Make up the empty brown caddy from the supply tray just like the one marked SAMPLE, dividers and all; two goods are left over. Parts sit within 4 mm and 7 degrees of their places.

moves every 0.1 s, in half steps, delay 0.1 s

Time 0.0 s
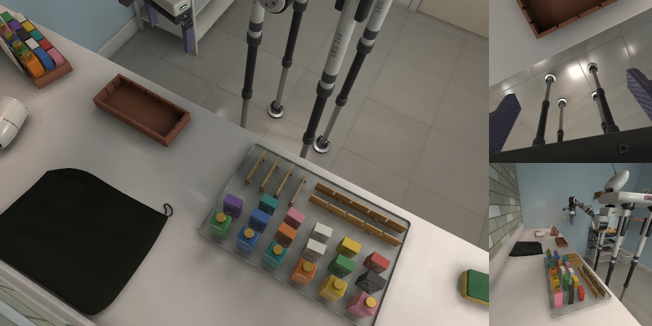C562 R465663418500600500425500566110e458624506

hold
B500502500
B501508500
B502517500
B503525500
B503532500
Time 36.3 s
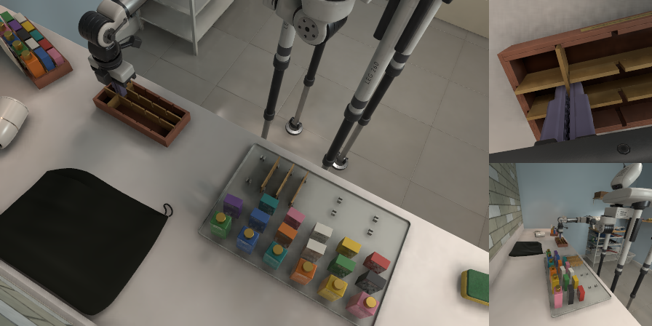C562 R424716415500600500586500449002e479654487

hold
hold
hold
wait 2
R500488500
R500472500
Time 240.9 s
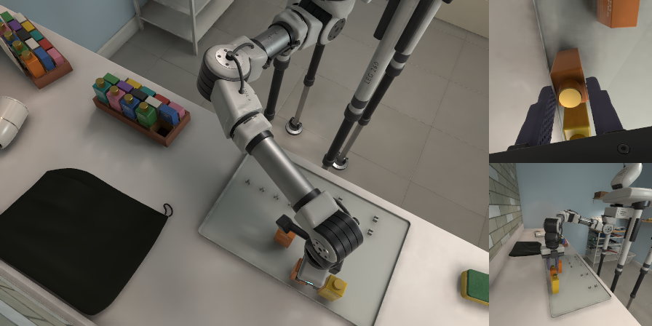C562 R545702294501600500540499592033e497639370

hold
hold
hold
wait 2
R500488500
R498470501
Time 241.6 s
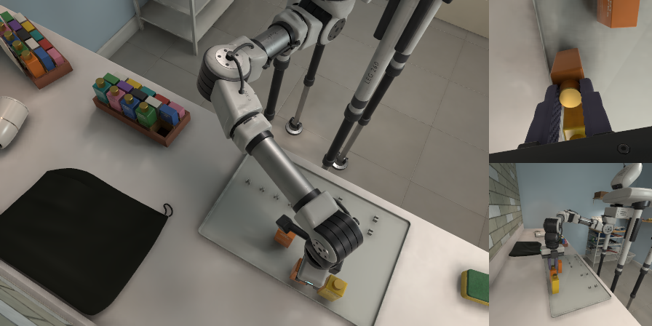C562 R545702294501600500540499592021e497639370

R496440502
R493418508
R475412526500502500500
R455420548
R436438567500502500500
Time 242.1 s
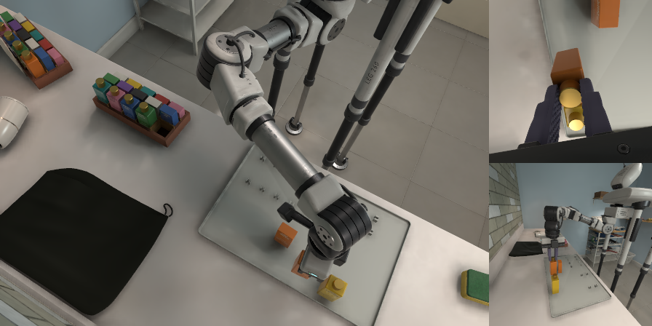C562 R543687296500600500540500592021e496632373

R425454577500502500500
R421468582502504499500
R421472582e444498588
R422476584e444514588
R420480585501502502500e449516592
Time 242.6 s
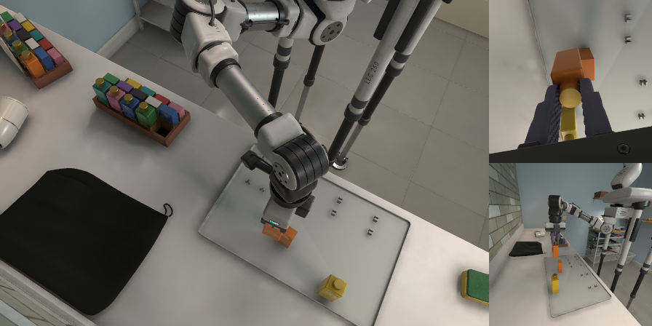C562 R525675315501600500542500591021e482626394

R418480586501504502500
R418480586502504499500
R420480585
R420482585502502499500
R420482585500504500500e489490605
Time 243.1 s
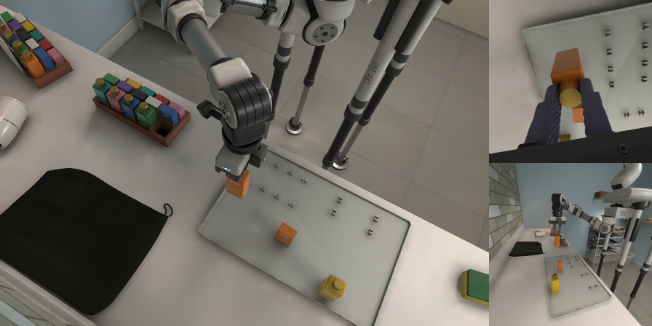C562 R505670336501600500544500590021e471628419

R418482586
R420480585500504500500
R420482585
R419480583503504501500
R420480585
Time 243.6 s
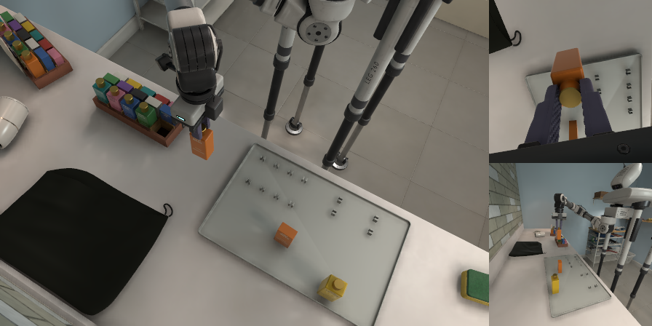C562 R484665357501600500546500589021e470628444

R420480585e514506578
R420484585500502500500e520498577
R421490582500504500500e522500572
R425502577e524494564
R446534557e522496551
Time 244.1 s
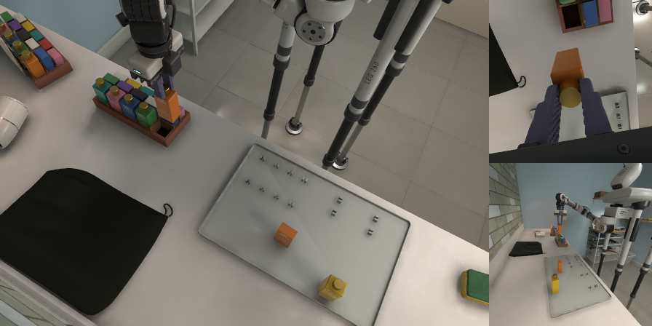C562 R464661378501600500549500587021e473630464

R468560535e512508536
R489562513
R496544502
R500520500500502500500
hold
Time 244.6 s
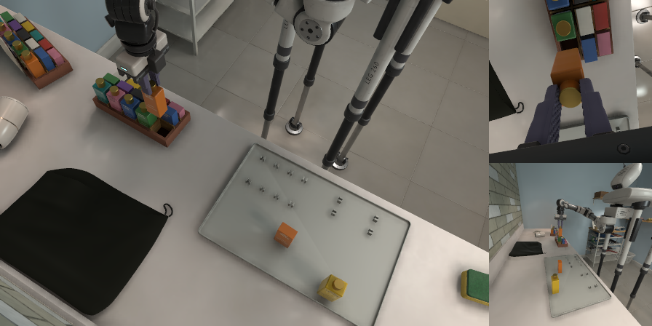C562 R456672386501600500549499587021e476632473

hold
R500500500
hold
R500510500
R500526500
R500544500
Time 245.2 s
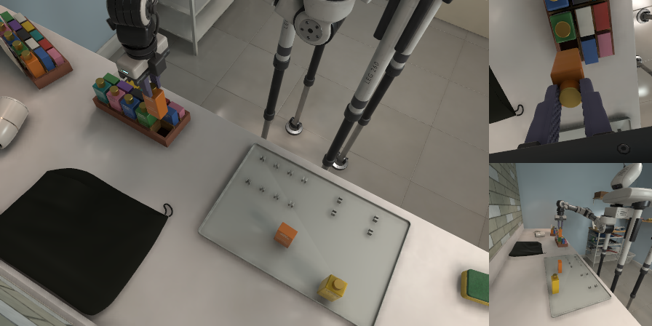C562 R456675387501600500550499587021e475633473

R500558500
R500560500
R500554500
R500542500
R500530500
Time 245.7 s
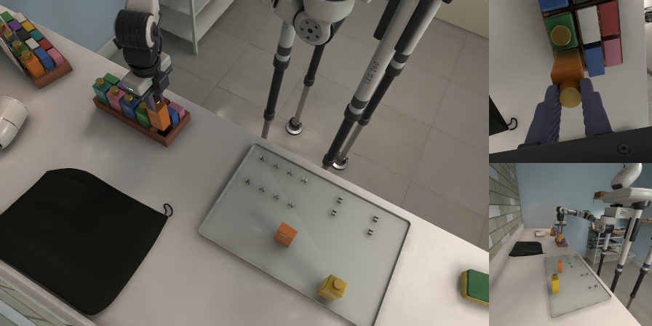C562 R456688387501600500550499587021e474639474

R501526502
R500528500
R500532500
R502534499
R500532500
